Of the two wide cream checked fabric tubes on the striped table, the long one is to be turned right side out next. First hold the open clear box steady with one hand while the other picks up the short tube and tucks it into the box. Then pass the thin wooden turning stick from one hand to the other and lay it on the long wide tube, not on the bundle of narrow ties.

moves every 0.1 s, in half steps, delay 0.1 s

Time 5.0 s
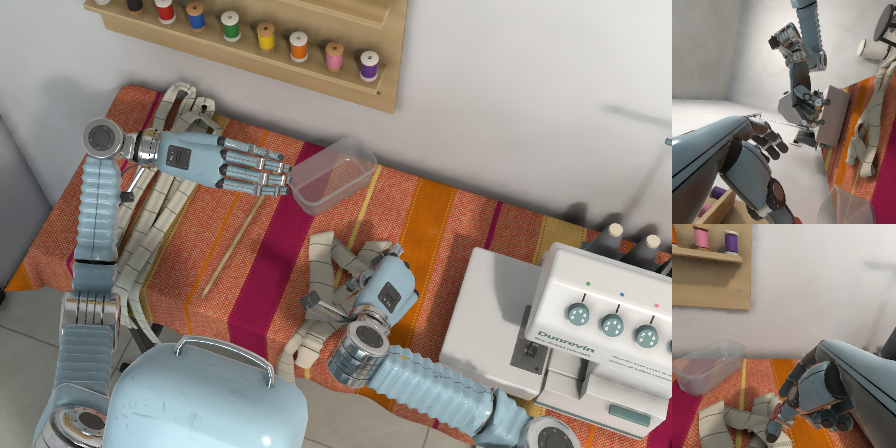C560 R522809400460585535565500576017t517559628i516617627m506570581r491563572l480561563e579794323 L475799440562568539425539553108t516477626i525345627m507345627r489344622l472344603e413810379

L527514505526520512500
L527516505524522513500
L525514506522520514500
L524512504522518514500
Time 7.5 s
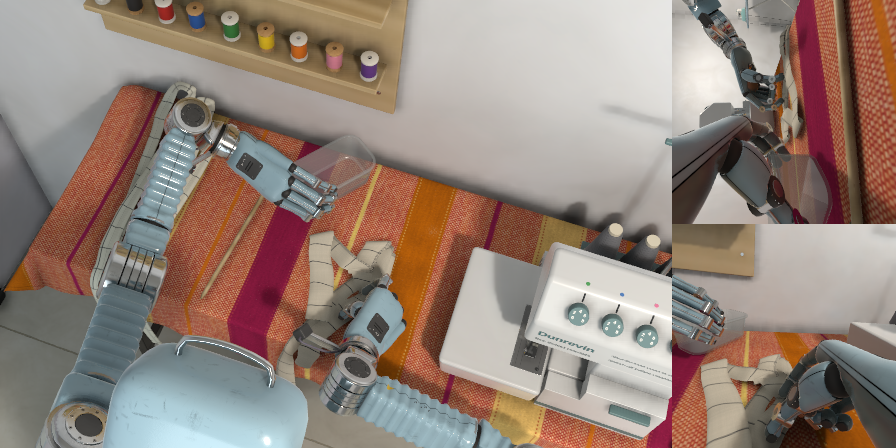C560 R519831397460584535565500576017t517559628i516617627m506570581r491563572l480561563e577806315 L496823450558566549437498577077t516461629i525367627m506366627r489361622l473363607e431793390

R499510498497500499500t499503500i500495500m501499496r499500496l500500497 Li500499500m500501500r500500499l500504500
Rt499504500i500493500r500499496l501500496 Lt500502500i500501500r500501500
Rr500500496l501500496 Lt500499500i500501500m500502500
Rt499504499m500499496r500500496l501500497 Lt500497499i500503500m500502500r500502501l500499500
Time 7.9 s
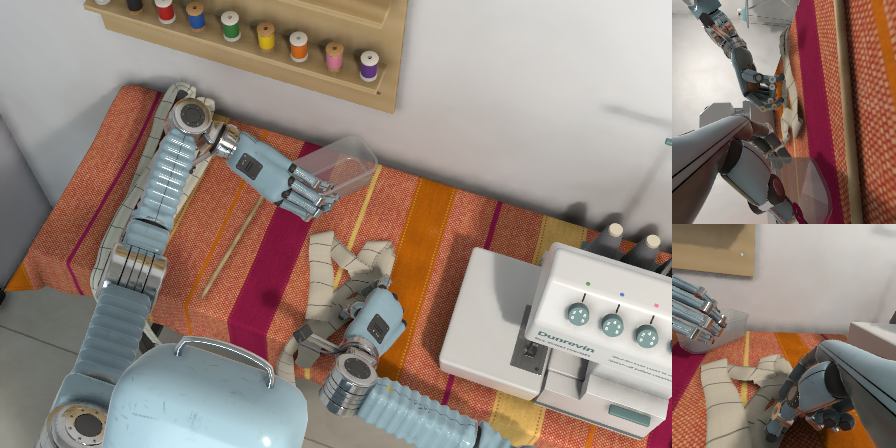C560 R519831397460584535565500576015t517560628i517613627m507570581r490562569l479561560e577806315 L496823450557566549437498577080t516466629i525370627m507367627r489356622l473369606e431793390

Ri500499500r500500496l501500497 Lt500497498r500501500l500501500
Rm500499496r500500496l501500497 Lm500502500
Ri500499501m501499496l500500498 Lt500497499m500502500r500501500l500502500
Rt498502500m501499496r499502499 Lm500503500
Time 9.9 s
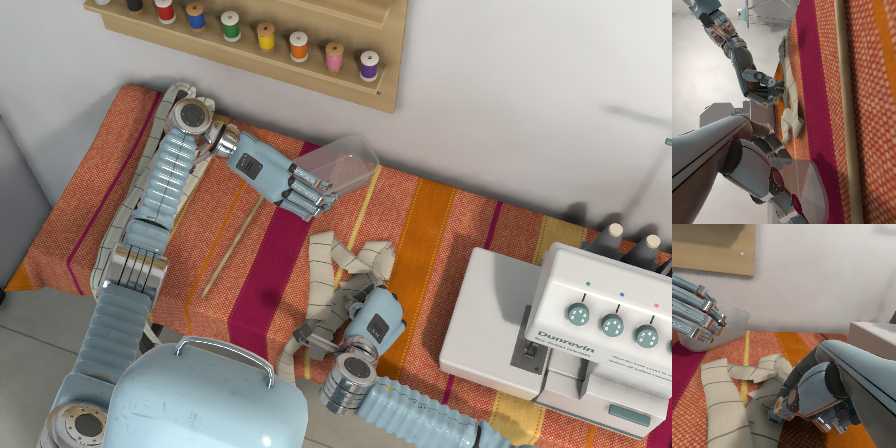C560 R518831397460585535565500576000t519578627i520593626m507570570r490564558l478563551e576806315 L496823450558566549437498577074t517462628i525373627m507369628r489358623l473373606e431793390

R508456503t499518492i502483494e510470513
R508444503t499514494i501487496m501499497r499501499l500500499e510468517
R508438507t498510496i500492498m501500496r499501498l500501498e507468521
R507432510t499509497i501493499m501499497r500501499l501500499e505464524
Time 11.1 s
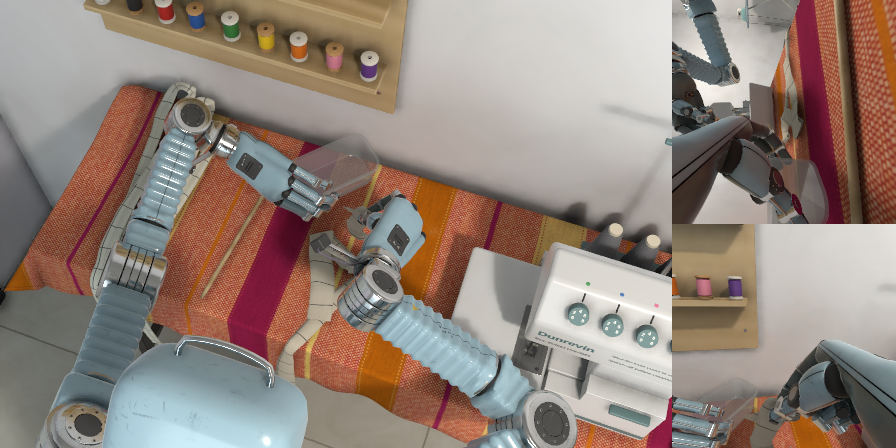C560 R523791421454578542564496577000t518578627i518593626m507572568r490565557l478563550e576787331 L496824450557566549437498577074t517462628i525373627m507369628r489358623l473373606e432793390

R510490594522498510500t500523490i504478492e482512517
R511490590522498510500e476516520
R509492573519500509500i504478491e477514517
R506496550513500505500
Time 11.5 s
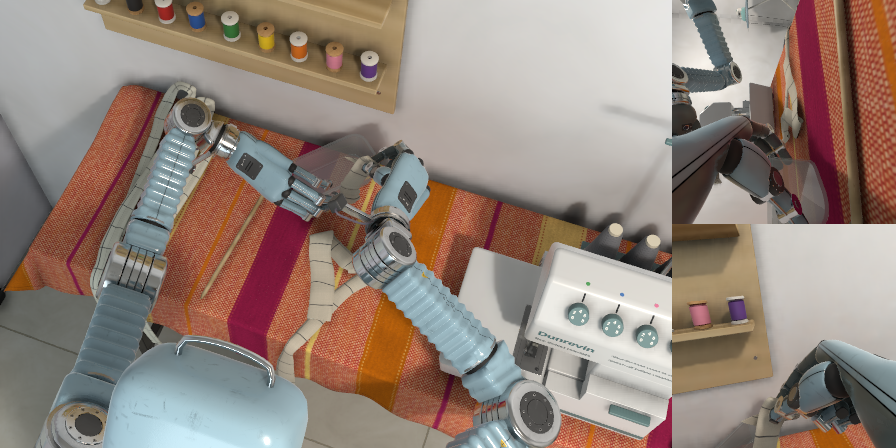C560 R525788442447567552563490577000t518578627i519593626m507572568r490565557l478563551e572790335 L496824450557566549437498577074t517462628i525373627m507369628r489358623l473373606e431793390

R502500528508500503500
hold
Rt500521491i504480493l501500499
Rt500517493i503484495m501498498r500500499l500500499
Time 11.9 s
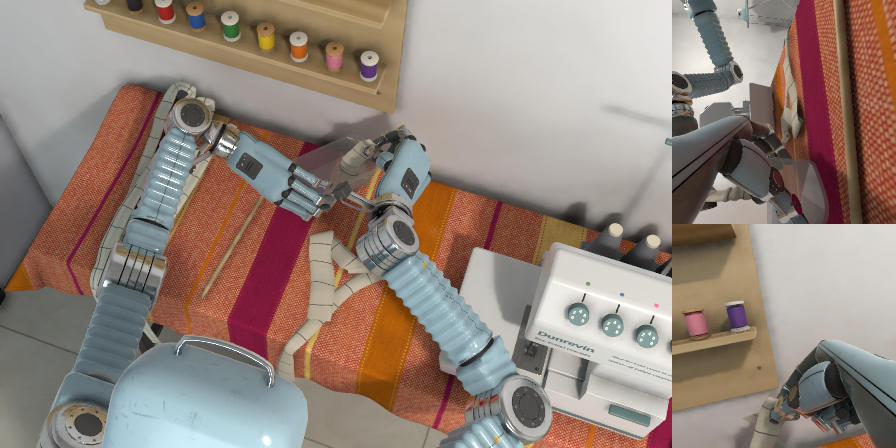C560 R525788447446564555563488576000t518578627i518593626m507572568r490565557l478563551e569791337 L496824450557566549437498577074t517462628i525373627m507369628r489358623l473373606e431793390

Rt499513495i502489497r500500498l500500498
Rt499512496i501490498r500500499l500500499
Rl501500500
Rm500497499r499500501
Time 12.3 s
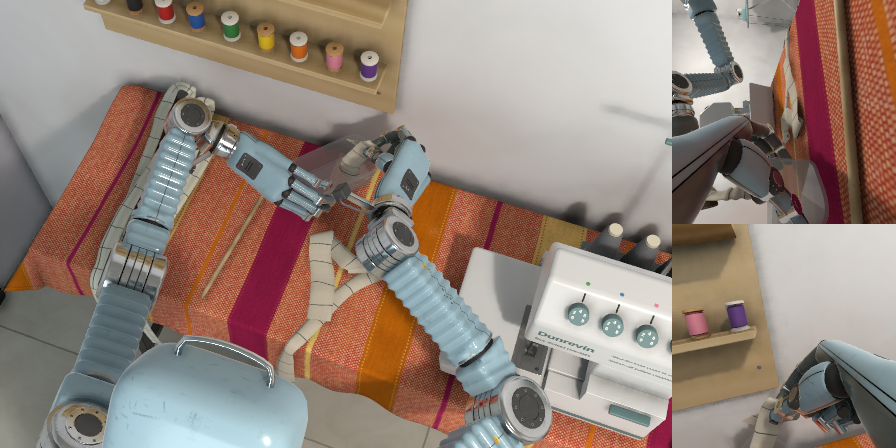C560 R525788447446564555564488576000t518577627i518593626m507573568r490565556l478563549e569791337 L496823450558566549437498577074t517462628i525373627m507369628r489358623l473373606e432793390

hold
hold
hold
Rm501497499
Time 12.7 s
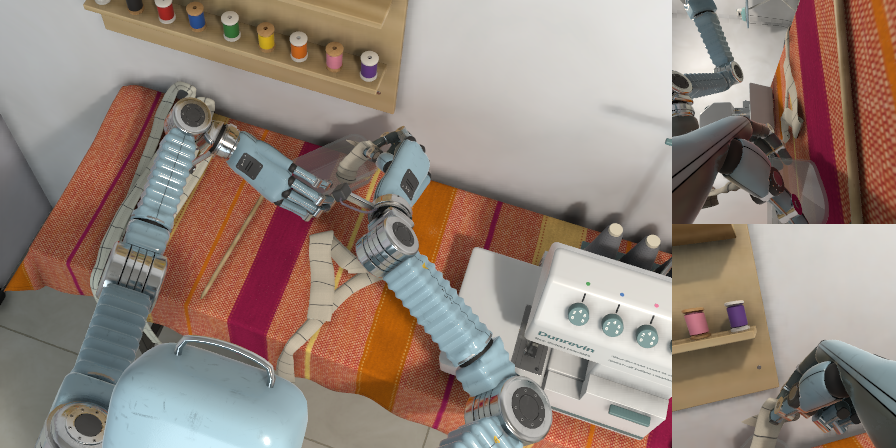C560 R525788447446564555564488576000t518577627i518593627m507572568r490565557l478563550e569791337 L496823450558566549437498577074t517462628i525373627m507369628r489358623l473373606e432793390

hold
Rl501500501
hold
hold
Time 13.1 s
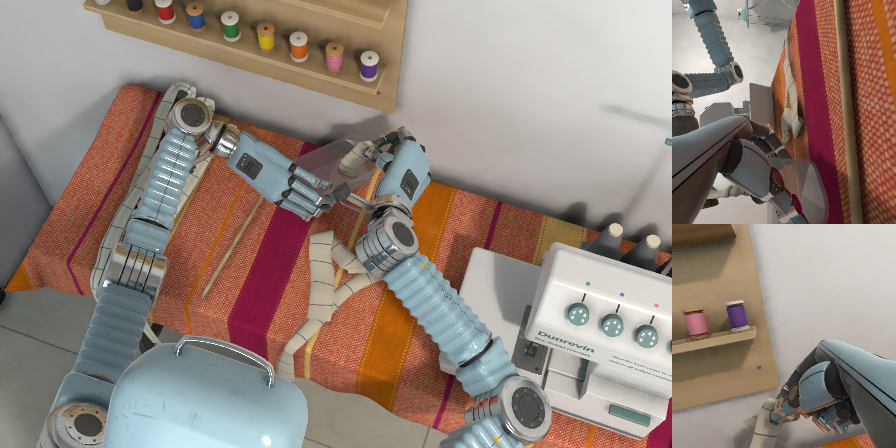C560 R525788447446564555564488576000t518578627i518593627m507573568r490565557l478563551e569791337 L496823450558566549437498577074t517462628i525373627m507369628r489358623l473373606e432793390

hold
hold
hold
hold
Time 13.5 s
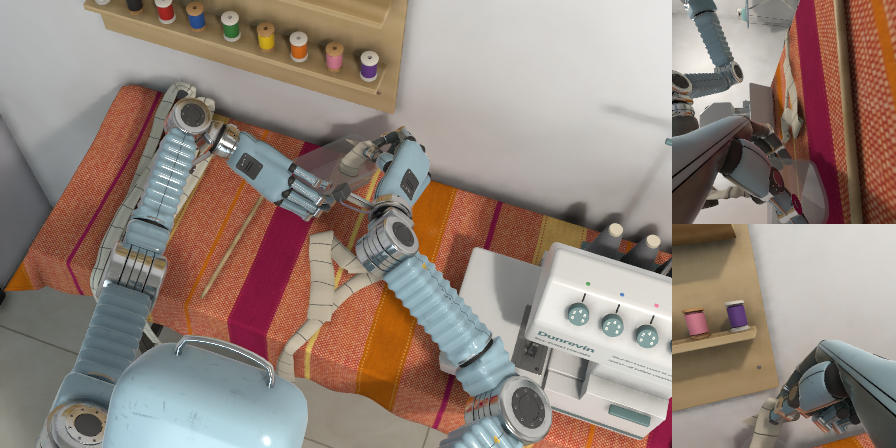C560 R525788447446564555564488576000t518578627i518593627m507573568r490565557l478563551e569791337 L496823450558566549437498577074t517462628i525373627m507369628r489358623l473373606e432793390

hold
hold
hold
R490498516501494502500
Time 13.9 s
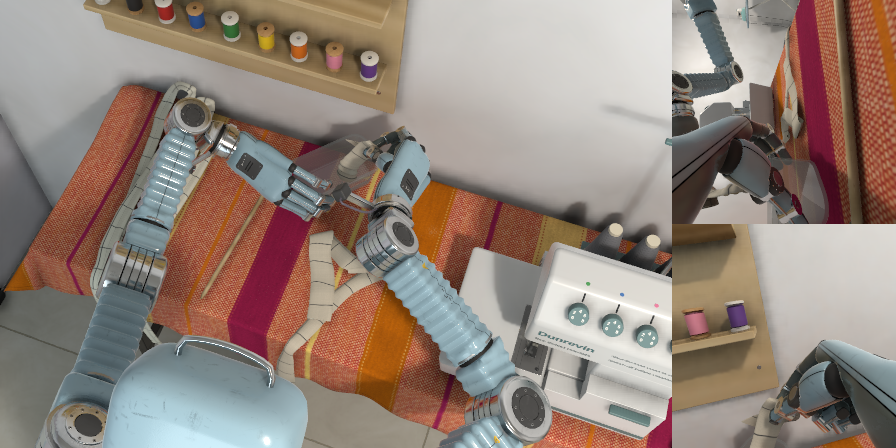C560 R525788447446564555564488576000t518578627i518593627m507573568r490565557l478563551e569791337 L496824450558566549437498577074t517462628i525373627m507369628r489358623l473373606e432793390

R479498532500490504500
R468506541496486502500t499514495i502489497
R463512544493486499500t500516494i503486496
R469518534490490492500t500518493i503484495
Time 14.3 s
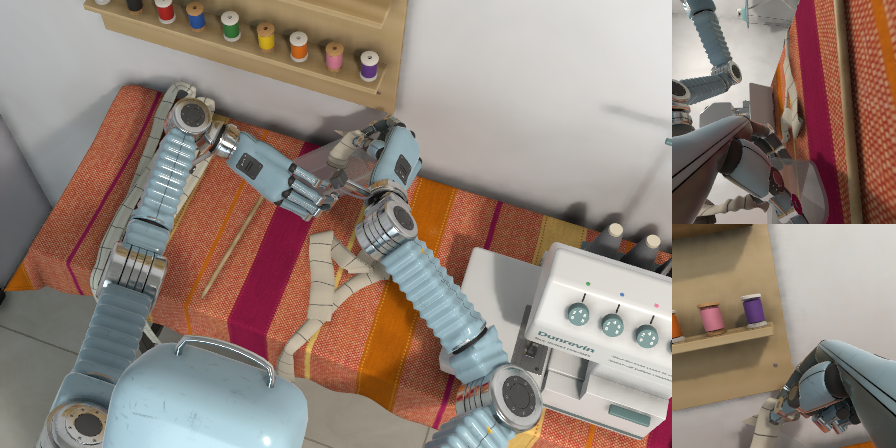C560 R520789454441564549557490582000t518577627i518593626m507573568r490565557l478563551e566790340 L496823450557566549437498577074t517462628i525373627m507369628r489358623l473373606e432793390

R476526520488496484500t500520491i503482493
R481530511488500479500t500522491i502479492
R481532511486498480500t500521491i502480492e478480523
R481530511486498480500t500517493i503485495m501498498r500500499l500500499e476478524
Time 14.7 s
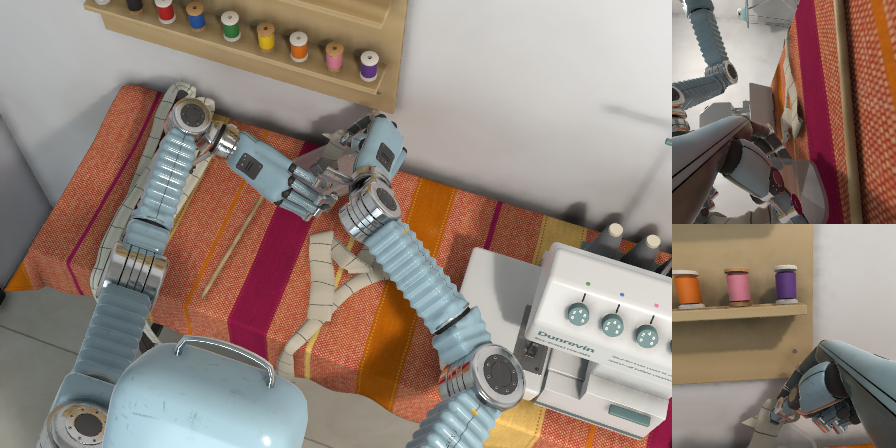C560 R515796459448575541553491584000t517578627i518593627m507572568r490565557l478563551e560786346 L496824450557566549437498577074t517462628i525373627m507369628r489358623l473373606e431793390

R481530511486500480500t500514495i502489497e471484524
R481530511486500480500t499513495i501489497e469486523
R483528510487498482500l501500500
R486524509490498483500t499513495i501490497r500500501
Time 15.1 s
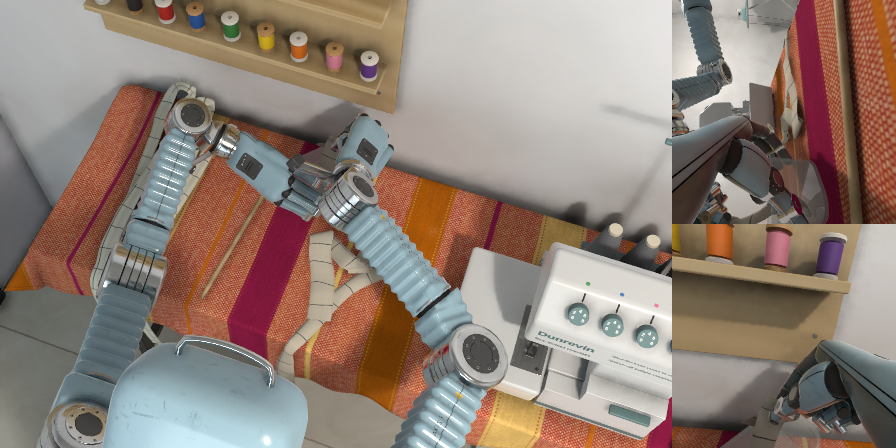C560 R511803461460586531551493586000t518578627i519593627m507572567r490565556l477563550e554782352 L496824450557566549437498577074t517462628i525373627m507369628r489358623l473373606e431793390

R494524505490500483500m501497499
R497522503489500485500
R501522502489500485500
R500520500491498484500
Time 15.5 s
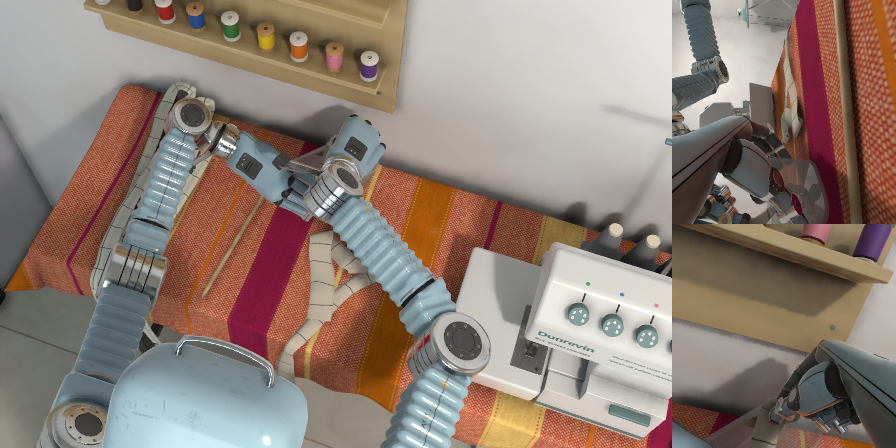C560 R510809462471593524550494587000t518578627i518593627m507571568r490565557l478563550e548780355 L496824450557566549437498577074t517462628i525373627m507369628r489358623l473373606e431793390

R502520499491498486500
R502520499491500486500
R502520499491500484500
R502520499491500484500
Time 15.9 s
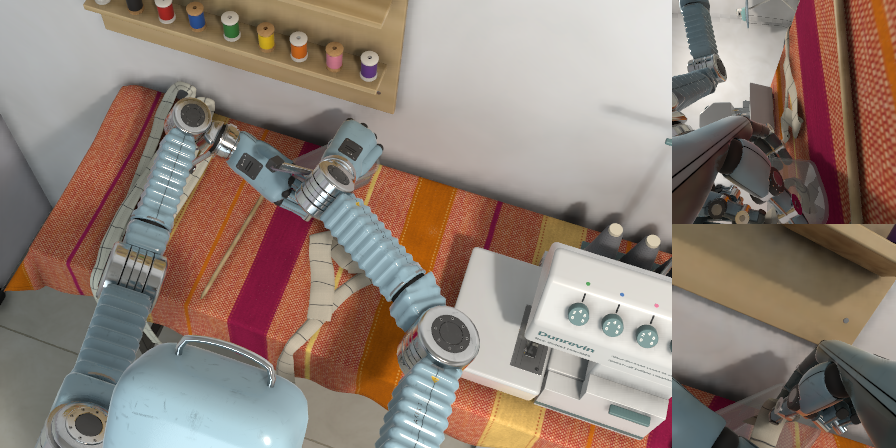C560 R511814462481597517548494587000t518578627i518593627m507571568r490565557l478563550e545779357 L496824450557566549437498577074t517462628i525373627m507369628r489358623l473373606e431793390

R501520502489500485500
R503520501489498485500
R502520499491498486500
R502516499492500488500
